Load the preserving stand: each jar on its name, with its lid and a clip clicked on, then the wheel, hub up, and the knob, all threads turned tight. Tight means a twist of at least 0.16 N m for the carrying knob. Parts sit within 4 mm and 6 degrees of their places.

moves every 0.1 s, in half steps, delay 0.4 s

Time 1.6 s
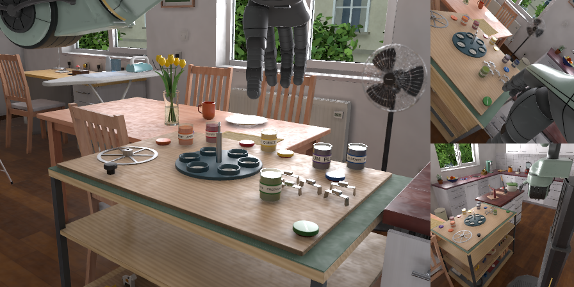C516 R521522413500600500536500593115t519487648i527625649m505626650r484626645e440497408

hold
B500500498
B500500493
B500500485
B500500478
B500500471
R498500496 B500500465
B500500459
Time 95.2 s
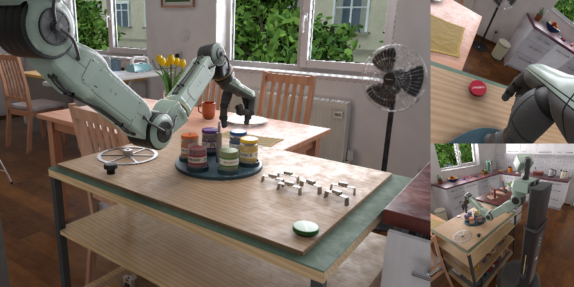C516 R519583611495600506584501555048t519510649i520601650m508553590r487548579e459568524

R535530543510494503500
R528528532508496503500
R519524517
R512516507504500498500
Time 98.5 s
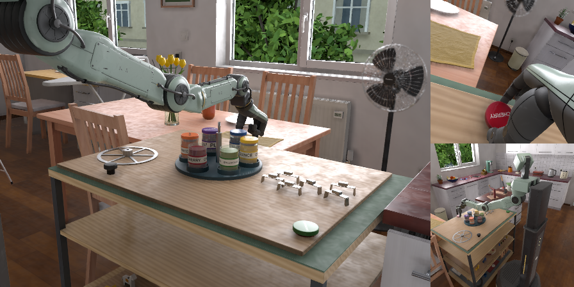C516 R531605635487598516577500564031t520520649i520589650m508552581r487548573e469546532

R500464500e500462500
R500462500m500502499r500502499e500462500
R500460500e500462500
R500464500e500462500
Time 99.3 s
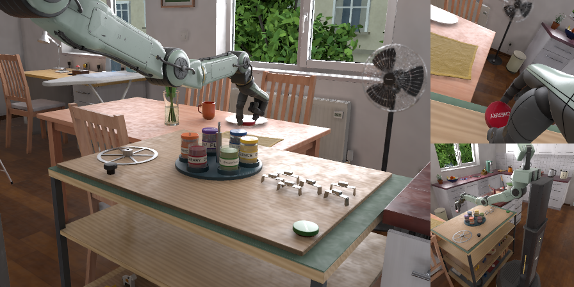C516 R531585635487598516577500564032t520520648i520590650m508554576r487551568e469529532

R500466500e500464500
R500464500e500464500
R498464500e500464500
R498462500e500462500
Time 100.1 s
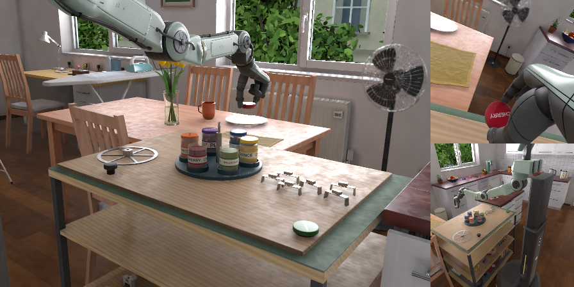C516 R531569635487598516577500564032t520520648i520590650m508554576r487551568e469513532

R500492500
hold
hold
hold
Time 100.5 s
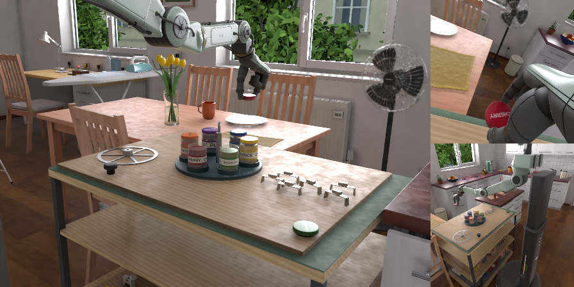C516 R531562635487598516577500564032t520520648i520590650m508554576r487551568e469503532

hold
R489502485
R478504470
R471508462
R465508455
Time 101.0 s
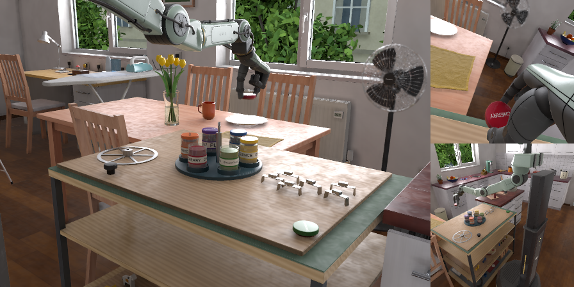C516 R531562635487598516577500564032t520520648i520590650m508554576r487551568e469502532

R461510451
R460510447
R454512439
R449514430
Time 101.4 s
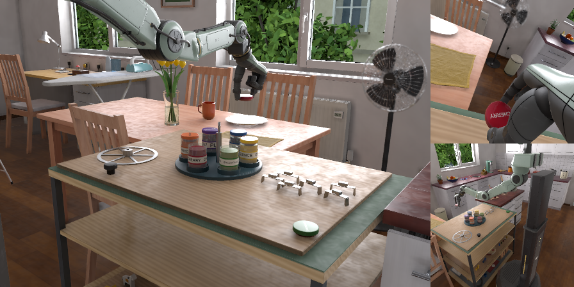C516 R527563630487598516577500563032t520520648i520590650m508554576r487551568e465514527

R443514424
R440514419
R440516415
R442516416
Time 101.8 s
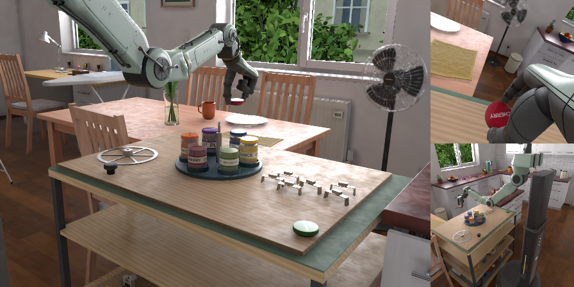C516 R518565618487598516577499563032t520520648i520590650m508554576r487551568e457530516

R446516414
R448516412
R452516410
R456518409
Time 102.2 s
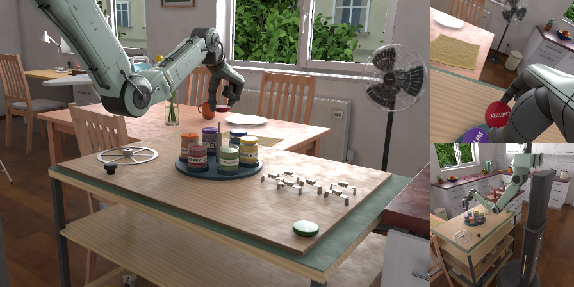C516 R505568600488598517577499563032t520521648i520590650m508554576r487551568e447544502

R467520407
R476524414
R487532431
R495536452
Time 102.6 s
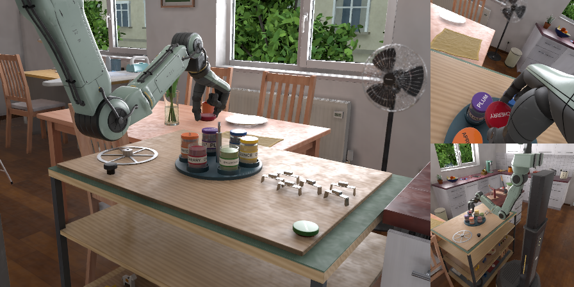C516 R494571581488598517577499563032t520521648i520590650m508554576r487551568e436554485

R500532474
R501524490
R500512496
hold
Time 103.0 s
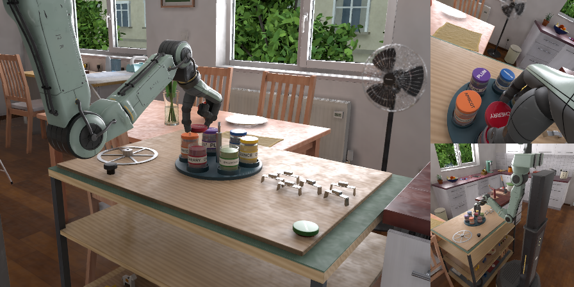C516 R488576563487598517577499563032t520521648i520590650m508554576r487551568e427559470

hold
R500506498
R500516498
R500520498
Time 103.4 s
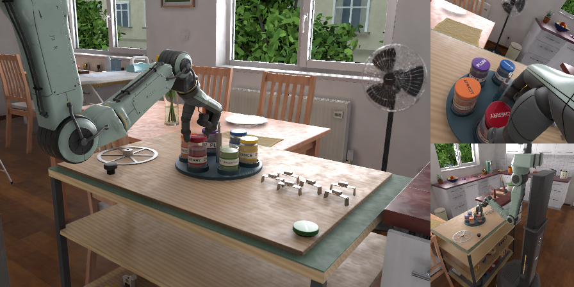C516 R488582559487598516577500564032t520521648i520590650m508554576r487551568e424559466

R500518500t500515498i501485498r500500499
R500514500t500505500i500495500r500500499
R500508500t500499500i500501500r500500501
R500506500r500500501
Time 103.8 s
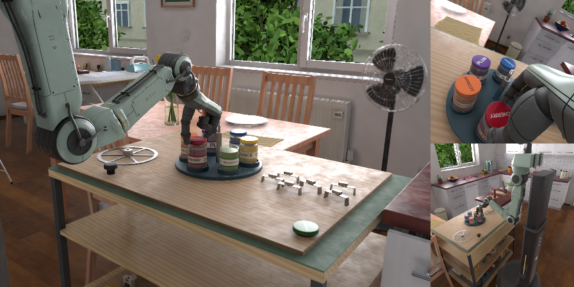C516 R488584559487598516577500564032t520521648i520590650m508554576r487551568e424559465

R500506500t500499500
R500504500i500501500
Rt500497500i500502500
Rt500494500i500507500m500499504r500499503
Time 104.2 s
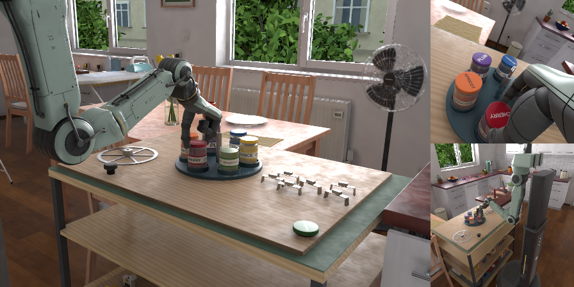C516 R488587559487598516577500564034t519519649i519591650m508554576r487551568e423560465

Rt500491500i500511500m500498508r500499506
Rt500494500i500508500m500498509r500499506
R500496498m500499509r500499506
R505482492r500498505
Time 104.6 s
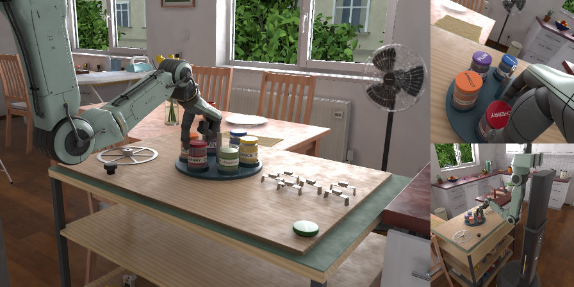C516 R488587559487598516577500564037t519517649i520593650m508554576r487551568e423560464

R511466483500502500500m500500504r500498504
R529464458498508498500r500499503
R547474433496512498500
R554488418496512498500
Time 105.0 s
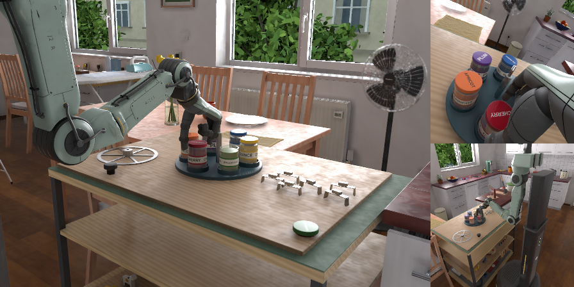C516 R488587558487598516577500564048t519510649i520602650m508552587r487550576e423560464

R556502414494514498500
R556510414494514496500
R556514414494514496500
R556518414492514497500
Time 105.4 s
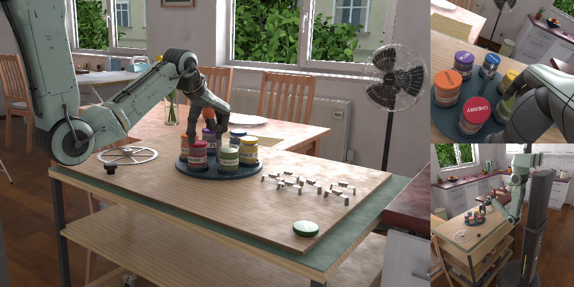C516 R496580547489598515581500558048t519510649i520602650m508552589r487548580e423560464

R558518416492514497500
R558518414494514496500
R558518414494514496500
R556518414492514497500
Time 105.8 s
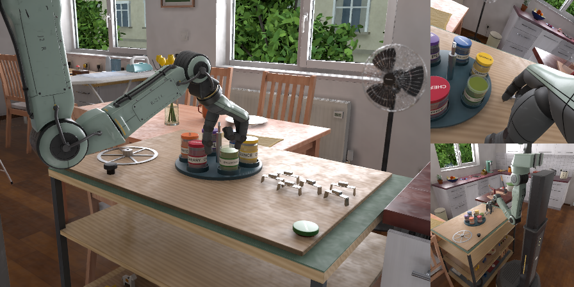C516 R509582528493599513587500550048t519510649i520602650m508552589r487548580e422560460

R556518416492514497500
R558518416494514498500
R558518414494514498500
R558518416492514497500
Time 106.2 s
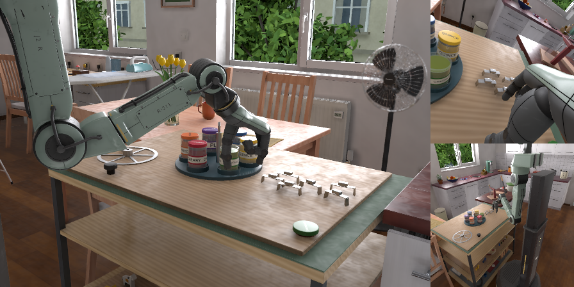C516 R522586508496599510592500540048t519510649i520602650m508552589r487548580e422560459

R558518416492514497500
R556520416492514497500
R554522422492514497500
R547520433494512498500
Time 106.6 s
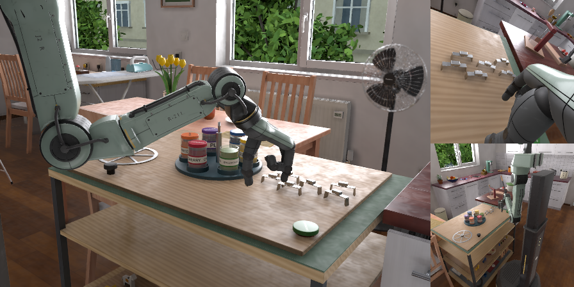C516 R535590489497600506595501530048t519510649i520602650m508552589r487548580e427559459

R538518447496510498500
R525518466496506498500
R513514481
R505508492
